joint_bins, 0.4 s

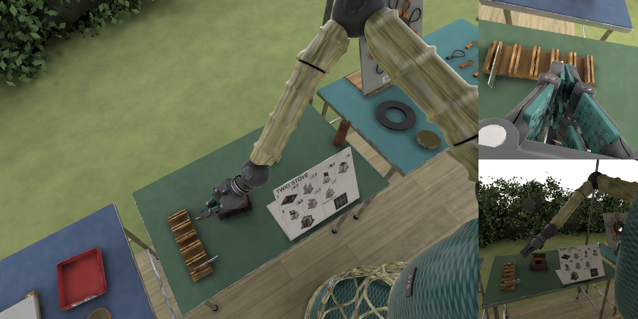R joints 112 32 40 117 12 23 100, 741 -13 157, 52 53 -67, 72 -69 0, 1. Torso joints 632. Base. Camera 438 225 1042, 29 -44 -85, -89 -44 -7

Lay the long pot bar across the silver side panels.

140 160 111 136 118 116 120 0 128 128 128 128
